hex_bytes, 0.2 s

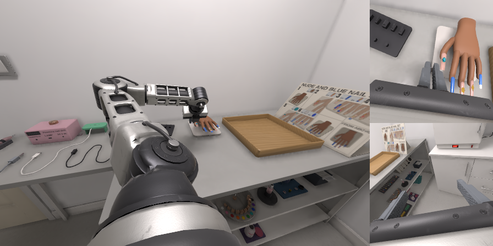R 394 154 -315, 64 42 64, 71 0 -71, 110. L 38 289 593, -8 78 62, 99 0 12, 7. Base. Head 78 27. Camera 396, 0 45 89, 100 0 0

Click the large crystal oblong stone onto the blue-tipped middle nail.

80080080080080080000072D9B478A81E8007DBFFF800800800800800
